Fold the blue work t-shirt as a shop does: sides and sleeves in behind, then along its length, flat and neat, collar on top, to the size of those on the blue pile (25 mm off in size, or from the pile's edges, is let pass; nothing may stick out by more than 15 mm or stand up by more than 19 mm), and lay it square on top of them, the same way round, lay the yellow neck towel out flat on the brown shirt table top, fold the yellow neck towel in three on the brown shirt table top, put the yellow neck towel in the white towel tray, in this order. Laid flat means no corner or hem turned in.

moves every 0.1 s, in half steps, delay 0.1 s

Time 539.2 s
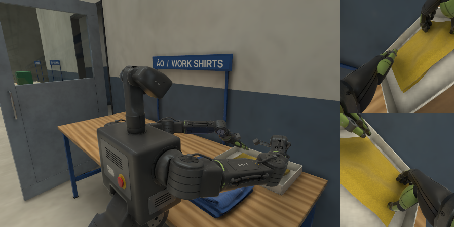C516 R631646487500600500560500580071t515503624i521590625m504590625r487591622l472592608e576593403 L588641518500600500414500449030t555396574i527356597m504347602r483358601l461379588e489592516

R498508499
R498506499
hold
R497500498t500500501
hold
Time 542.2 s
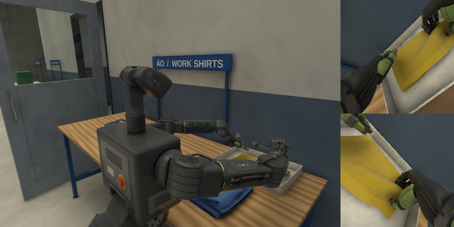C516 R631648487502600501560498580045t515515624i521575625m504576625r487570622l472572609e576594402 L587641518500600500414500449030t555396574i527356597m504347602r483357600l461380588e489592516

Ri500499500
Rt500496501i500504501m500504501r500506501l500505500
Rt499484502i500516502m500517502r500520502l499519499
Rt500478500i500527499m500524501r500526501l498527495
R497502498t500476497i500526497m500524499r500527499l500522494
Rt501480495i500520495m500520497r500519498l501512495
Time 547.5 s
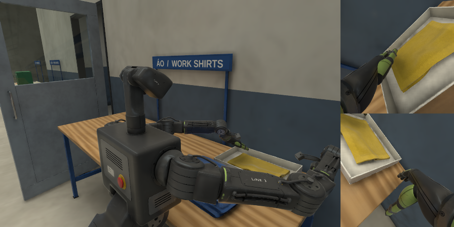C516 R650638440504600504542495591096t515487623i521606624m504606626r487607621l472605602e582592369 L588641517500600500414500449030t555396574i527356597m504347602r483356597l461379588e489592516

R511514472 Ll500498497
R504508483500498500500
R499502490
hold
Ll499498497
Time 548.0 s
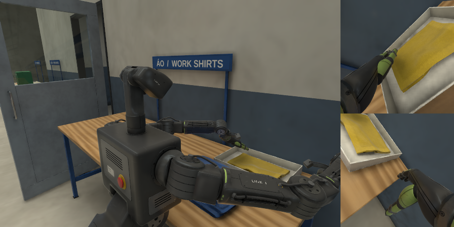C516 R653641434504600503539495592096t515487623i521606624m504606626r487607621l472605602e581593368 L588641517500600500414500449030t555396574i527356597m504347602r483356597l461379588e489592516

R496496502
hold
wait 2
R496496502
hold
hold
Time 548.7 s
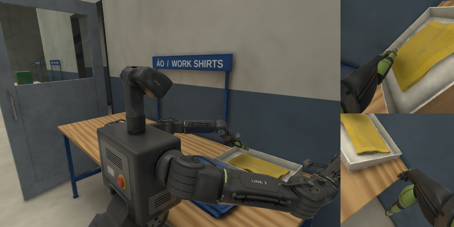C516 R653641434504600503539495592096t515487623i521606624m504606626r487607621l472605602e581593368 L588641517500600500414500449030t555396574i527356597m504347602r483356597l461380589e489592516

hold
R494492506t500512501i500491501m500488499r500488500l500491505e503492507
R488488514500502500500
R482480527500504500500t500508501i500493501m500489500r500489500l500491504
R479474536500506500500t500505500i500494500 L497498501
R473470545499506502500t500507501i500495501
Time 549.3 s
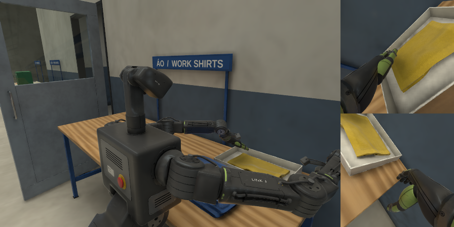C516 R651639437504600503541496591082t515498624i521597625m504594625r487595621l472596607e581592368 L588641517500600500414500449030t555396574i527356597m504347602r483356597l461380589e489592516

R470472550499508502500t500502500i500497500
R469478554499508502500
R469486554499508502500
R468494556499506502500
R467496557500506500500e501492532 L494498501498502499500
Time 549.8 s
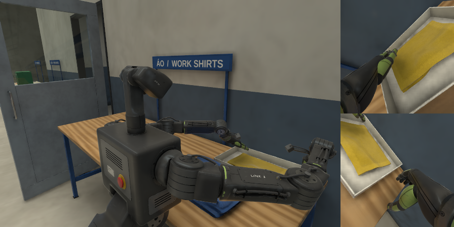C516 R644634451502600502547497588076t515501624i521592626m504593625r487593622l472594607e582590373 L588641518500600500414500449030t555396574i527356597m504347602r483356597l461380588e489592516

R466498559500506500500 L493500503
R468498560499506502500 L492502504500504500500
R467500562499506502500 L493502503
R468500560499508502500 L491502503500502500500
R467500557499508502500 L491504503500502500500
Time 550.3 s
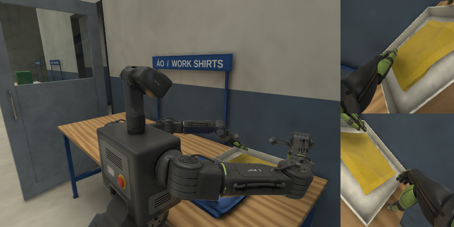C516 R636634467501600501552499585076t515501624i521592626m504593625r487593622l472594607e582588383 L587642518500600500413500451030t555396574i527356597m504347602r483356597l461379588e488593517

R469502554499506502500 L491506503500504500500
R474506547500506500500 L489508502
R477510542500506500500 L488510504501502498500
R482522534500506500500 L488518504501502498500
R485532526499504502500 L489524502500504500500
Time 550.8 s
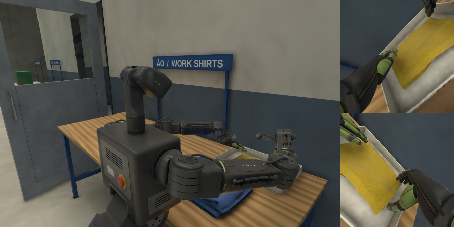C516 R629636481500600500558500582076t515501624i521592626m504593625r487593622l472594607e579589394 L585645519500600500411500453030t555396574i527356597m504347602r483356597l461379588e485594518

R489532517 L493522500
R493522510500502500500 L494516501
R495512504 L496508499l500501500
R496504499 L497504498l500498497
R498504499 L497504498
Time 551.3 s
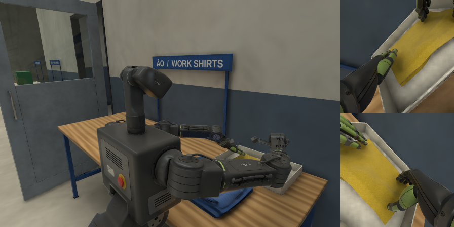C516 R627643486499600500560501580076t515501624i521592626m504593625r487593622l472594607e577592399 L583650520500600500411500455030t555396574i527356597m504347602r483356597l461380589e484597519

R498508499 L498508499
R498510499 L497512501l499497496
R498510499 L498514499
R497508498 L497512498
R497508498 L497510498
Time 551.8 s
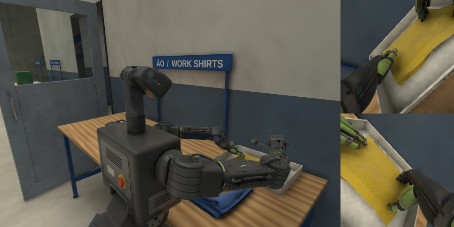C516 R628646486499600500560501580076t515501624i521592626m504593625r487593622l472594607e577593399 L583653520500600500411500455030t555396574i527356597m504347602r483356597l461379588e484599518

R497506498 L497506501
R497504501 L498504499
Lm500501501
Lm500501502
Rm499500500
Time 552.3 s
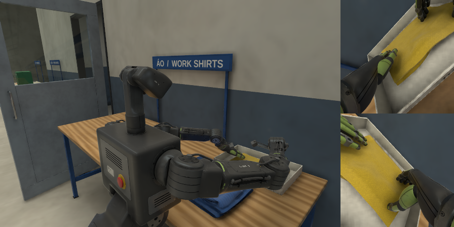C516 R628648486499600500560501580076t515501624i521592626m504592625r487593622l472594607e577594400 L583655519501600500411501455031t555396574i527356597m504346601r483356597l461379588e484600518

Rt500501500 Lm501502503
Lm501502502
Lm501501501
R497500498 Lm501502502
R497502498 Lm501503503
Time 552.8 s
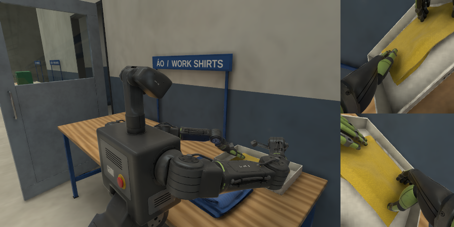C516 R627648486499600500560501580076t515501624i521592625m504592625r487593622l472594607e577594400 L583655519501600500411501455031t555396574i527356597m504345601r483356597l461379588e484600518

hold
R495500497500502500500e502494501
R491500496500504500500 Lm500503503l500501501
R489500495500506500500t501499500m500499500 Ll500498497
R487500494500506500500
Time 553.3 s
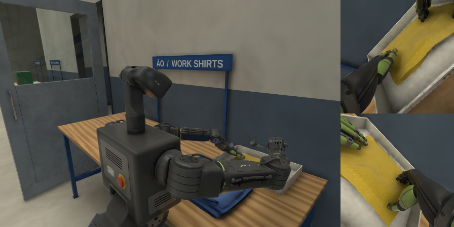C516 R626648485499600500561500579076t515502624i521593625m504593625r487593622l472594607e577593399 L583655519501600500411501455030t555396574i527356597m505346601r483356597l461380589e484600518

R486500493500506500500 Lm500503504
R486500493498506499500m501499499
R487500494498508499500
R487498494500508500500m501499500 Lm500504504l499498497
R484498495500506500500
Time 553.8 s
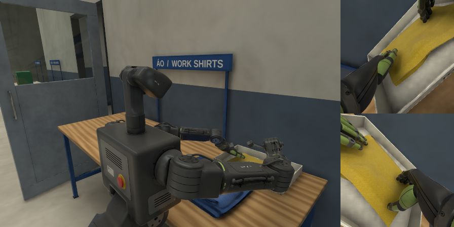C516 R624648484500600500566500575076t515502624i521593625m504593624r487593622l472594607e578593396 L583655519501600500411501455030t555396574i527356597m504346602r483356597l461379588e484600518

R484500495500506500500
R487500494500506500500m500499500
R489498495499506502500
R488498497499506502500m499499500
R489498498500504500500
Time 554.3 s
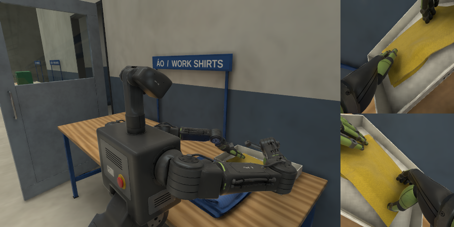C516 R621648483500600500571501571076t515501624i521593625m505592625r487593622l472594607e579593393 L583655519501600500411501455030t555396574i527356597m504347602r483356597l461380588e484600518

Rt500499500i501499499
R496496499
R496490499m500499501 Lm500503503
R497482501
R498476499i499500501
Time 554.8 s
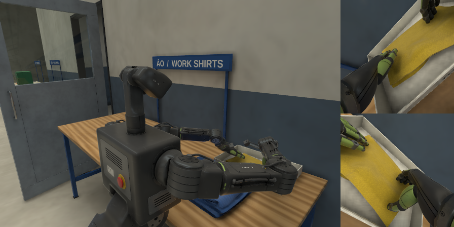C516 R619647483500600499571501570076t515501624i522592624m504592625r487593622l472594607e579593393 L583655519501600500411501455030t555396574i527356597m504347602r483356597l461380588e484600518

R498470496i499501501
R497470493501496498500t500501500m500501500
R493472488501494498500 Lm500502504
R492474483500494500500
R492476480
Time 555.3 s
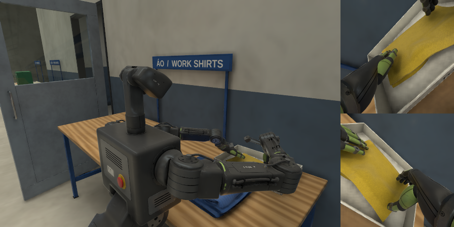C516 R619641481500600500569500572076t515501624i521593625m504592626r487593622l472594607e580591390 L583655519501600500411501455030t555396574i527356597m504346602r483356597l461379588e484600518

R490480479500496500500 L497500501
R492486483 Lm500501501
R495490489500498500500
R496494495
Lm500503503
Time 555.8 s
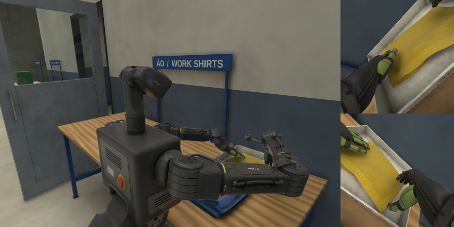C516 R618637476500600500568500574076t515502624i521593625m504592626r487593622l472594607e581589384 L583655519501600500411501455030t555396574i527356597m505346602r483356597l461379588e484600518

Lm500503503
hold
Lm500503503
hold
R498498499
Lm499503503
hold
Lm499504504l500501501
Ll500498497
hold
Rt505502501i500503499
Rt531520500i501514497m500510500r500504500l500501500
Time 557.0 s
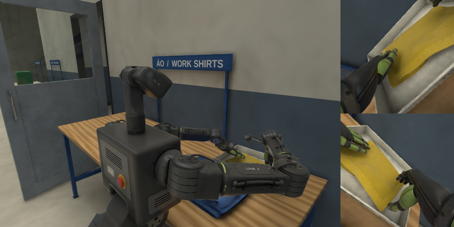C516 R618637476500600500567500574076t515502624i521593625m504592626r487593622l472594607e581589384 L583655519501600500411501455030t555396574i527356597m504347602r483356597l461380589e484600518

Rt553546487i503530489m500531496r499516498l498506498 Lm500503504
Rt551569468i505543476m500545489r497531492l493516491
Rt518578454i504531480m501546478r496538483l491520486 Ll499498497
Rt488561460m501530480r496533480l491519484
Rt480535477i501508492l494517483
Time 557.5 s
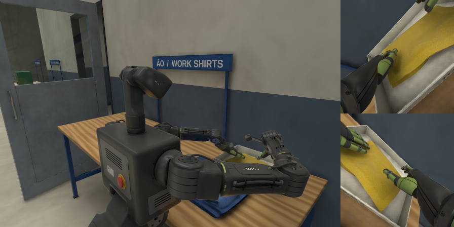C516 R618637476500600500568500574044t575582588i526637604m504644611r484630610l465610598e581589384 L583655519501600500411501455030t555396574i527356597m504347602r483356597l461379588e484600518

Rt488511493i501506494m500505495r499510491l496509490
Rt494503500m500502498l498505494
R497502498t497501500l499503496
R496508495500498500500t497501500l499503497 Lm500503503
R496518492t499501499
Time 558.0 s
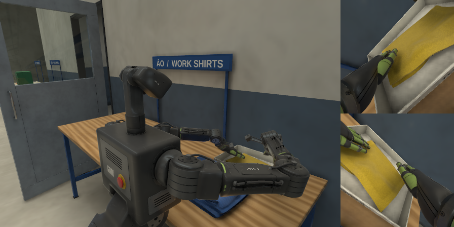C516 R617638476500600500567500574030t556604575i527644597m505654602r482645598l461620589e581589384 L583655519501600500411501455030t555396574i527356597m504347602r483356597l461380588e484600518

R495528489500498500500l500502497e500508493
R494534487500496500500l500502497
R494536484l500501499
R493532486500498500500
R494522491500498500500l500499501
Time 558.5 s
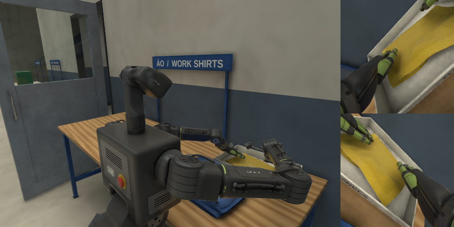C516 R616646473500600500565500576029t556604574i527644597m505654602r482645598l460624584e581592381 L583655519501600500411501455030t555396574i527356597m504347602r483356597l461380588e484600518

R496512495
R497508498
R498508499
R498512499 Lm500502503
R496514499
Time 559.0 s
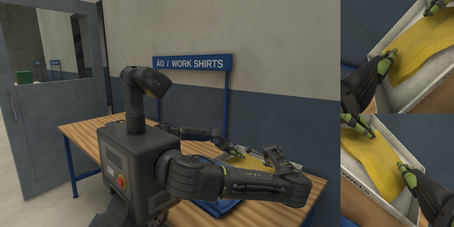C516 R616650472500600500565500576029t556604574i527644597m505654602r482645598l460623585e581594379 L583655519501600500411501455030t555396574i527356597m504347602r483356597l461379588e484600518

R496516499
R496512499
R498508499
R499504502
R501502503
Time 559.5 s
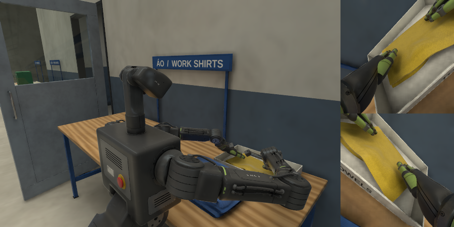C516 R616654472500600500565500576030t556604574i527644597m505654602r482645598l460623585e580596379 L583655519501600500411501455030t555396574i527356597m504346602r483356597l461379588e484600518

R502500504
R506498506 Lm499503502
R511498509
R512498510
R512498510m500499501 Lm500503503
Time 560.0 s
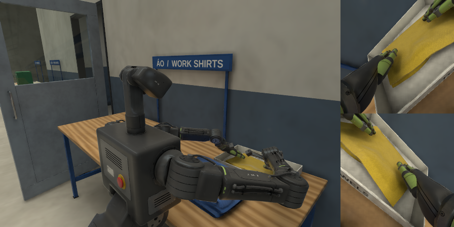C516 R618655473500600500565500576030t556604574i527644597m505654601r482645598l460623585e580597381 L583655519501600500411501455030t555396574i527356597m504347601r483356597l460379588e484600518

R512498510 Ll500501501
R511498512m499499501 Ll500498497
R513498513
R513498513 Lm500503504
R511498512
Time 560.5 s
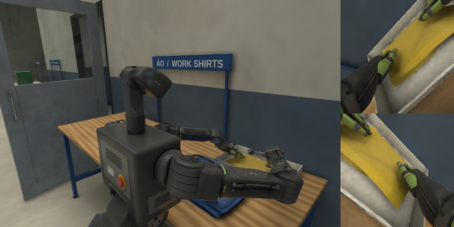C516 R622655477500600500565500576029t556604574i527644597m504653602r482645598l460623585e579597386 L583655519501600500411501455030t555396574i527356597m504347601r483356597l461380589e484600518

R510498511
R510498511
R508498510
R504498508
hold
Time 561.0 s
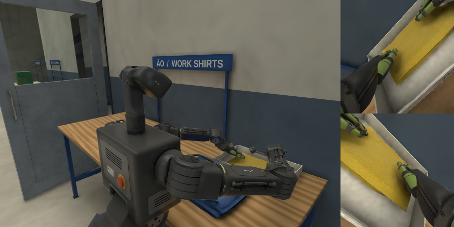C516 R625655480500600500565500576029t556604574i527644597m504653602r482645597l460623585e578597392 L583655519501600500411501455030t555396574i527356597m504347602r483356597l461379588e484600518

Ll499498497
hold
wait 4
R498488499 L497490501
R498478499 L496478499e502482504
R498462499500498500500e506474499 L497462498
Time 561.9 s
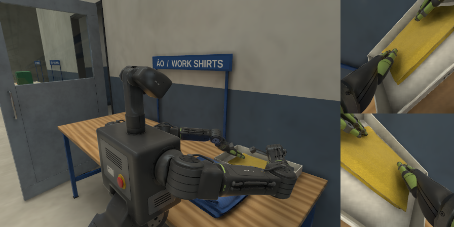C516 R625654480500600500565500576029t556604574i527644597m504653602r482645598l460623585e578597392 L583654520501600500411501455030t555396574i527356597m504347602r483356597l461380588e484600518

R498446496e505472492 L496448499500502500500
R496432488502496497500e509474482 L489434502501506498500m500498498
R494428480502494497500m501500500e510474473 L482428505502506497500m500497497
R497434472502494497500e511472469 L477432509502506497500
R499446468502494497500e508482467 L472444513502506497500
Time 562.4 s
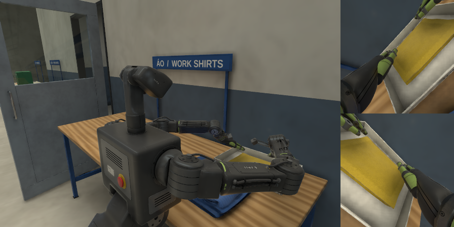C516 R625640478502600501562498578029t556604574i527644597m504653602r482645598l460623585e581589387 L581641520502600501409502458030t555396574i527356597m504348603r483356597l461380588e481592522

R504456462502494497500e507486464 L468456520502506497500
R508464455501492498500 L462464525502508497500
R512470446501492498500 L454470534501508498500
R515470441501492498500 L448472540501508498500
R520474434501492498500 L444476545503506499500
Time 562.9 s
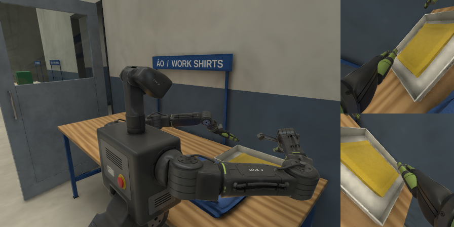C516 R628629467504600503557495582029t556604574i527644597m505653602r482645598l460623585e582585375 L572629527505600503407505464030t555396574i527356597m504347602r483356597l460379588e471588529

R522478431502492497500 L440480547504506498500
R523482429502492497500 L439480549502508497500
R522482431501492498500 L440484547501508498500
R521484432499492497500 L443486544501506498500e442490515
R520486434499494497500 L445486540501506498500
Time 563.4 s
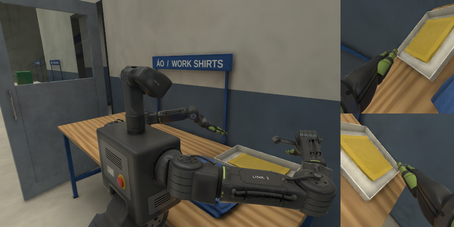C516 R634623448506600505550492586029t556604574i527644597m505653602r482645598l460623585e581585360 L557624539507600505405508470030t555396574i527356597m504347602r483356597l460379588e454587536

R518488436501494498500 L445486540503506499500
R518490436501494498500 L446490539
R516490439 L451492535500504500500
R512490448500496500500 L457492529500504500500l500501501
R508494462 L467494521l500498497
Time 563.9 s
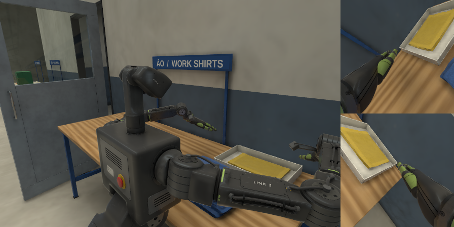C516 R640620431508599506546491589029t556604574i527644597m505653602r482645598l460623585e578584348 L543621550508599506404509475030t555396574i527356597m504347602r483356597l460379588e439586538

R505496474 L477496513501502498500
R502498487 L488498507
hold
hold
hold
hold
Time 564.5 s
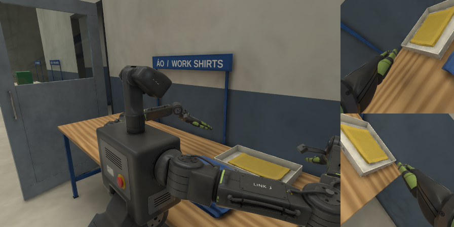C516 R641620425508600506544491589029t556604574i527644597m505653602r482645598l460623585e577584345 L538621554509599506403510477030t555396574i527356597m504347602r483356597l461379588e435586538

Lt503502501i500502502l500501500
Lt519519511i498510510m500507506r500502503
R498498499501500498500 Lt522547530i496523520m500517514r501509509l501500500
Lt500575544i495531523m500532520r503519516l504504504
Lt456590540i497523515m500537516r504532520l508509508
Lt445572522i498517509m500528509l509512510
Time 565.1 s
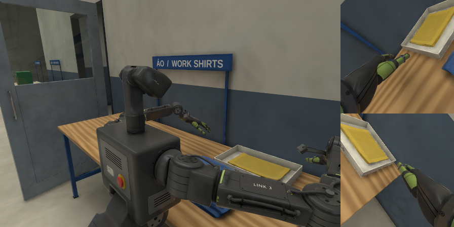C516 R641620425508599507544490589029t556604574i527644597m505653602r482645598l460623585e577584345 L538621554509599506403510477053t577438602i523377616m504364616r484365607l463383592e435586538

Lt458542505m500515503r502518508
Lt482519497l503505503
Lt489507498
Ll501501501
Rt501499501i500499501 Ll501502501
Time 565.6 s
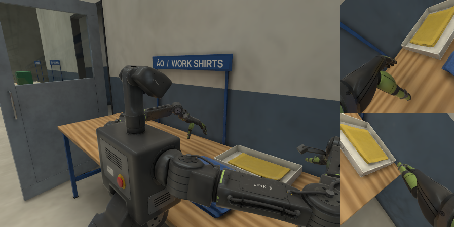C516 R641620425508599507544490589029t556604574i527644597m505653602r482645598l460623585e577584345 L538621554509599506403510477096t520511623i521394624m504393626r487393622l471396602e435586538

Rt516486509i499492508m499496504r500499501 Ll501501501
Rt522458526i497481517m499484513r501491508l501498503 Ll500499500
Rt506429542i495474521m499470518r503480516l505493508
Rt466412542i496475517m500468516r504474519l509487513
Rt445424525m500470510r504477513l510485513
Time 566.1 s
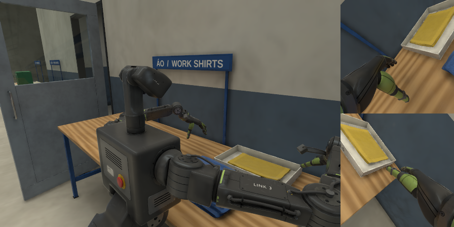C516 R641620425508599507544490589050t576567599i524627613m504637615r484636606l462620589e577584345 L538621554509599506403510477096t515512623i521394624m504393626r487393622l472396603e435586538

Rt453456509i499487506r502484508
Rt476476498r501488504l503494505
Rt488490497
hold
hold
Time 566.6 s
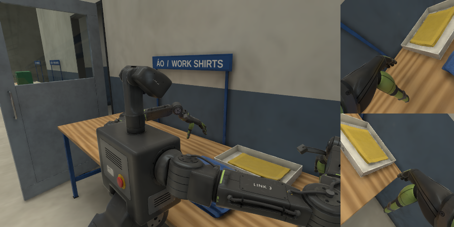C516 R641620425508599507544490589096t519489624i521606624m504607625r487608621l471604603e577584345 L538621554509599506403510477096t515512623i521394624m504393626r487393622l472397603e435586538

hold
hold
hold
hold
hold
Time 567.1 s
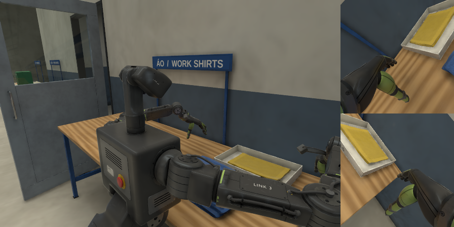C516 R641620425508599507544490589096t515488623i521606624m504607625r487607621l472603603e577584345 L538621554509599506403510477096t515512623i521394624m504393626r487393622l472397603e435586538

hold
hold
hold
hold
hold
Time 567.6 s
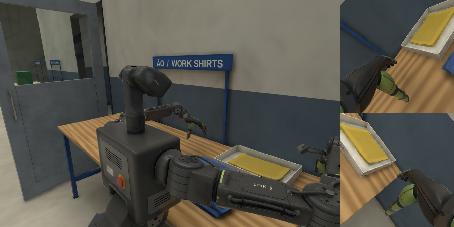C516 R641620425508599507544490589096t515488623i521606624m504607625r487607621l472603603e577584345 L538621554509599506403510477096t515512623i521394624m504393626r487393622l472397603e435586538

done
